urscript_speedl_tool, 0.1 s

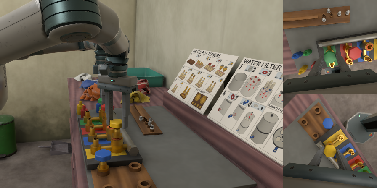R -70 318 827, 2 100 0, -87 1 49, 50. L -158 324 1120, 1 100 -1, 27 -2 -96, 50. Base. Camera 1277, 1 25 97, 100 -4 0

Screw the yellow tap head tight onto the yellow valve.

speedl(in_tool([0.000, 0.000, 0.000, 0.03, 0.02, 2.00]), a=5) # right
rq_move(175) # right
speedl(in_tool([0.000, 0.000, 0.000, 0.03, 0.01, 2.07]), a=5) # left
rq_move(175) # left
set_base([0.000, 0.000, 0.00])
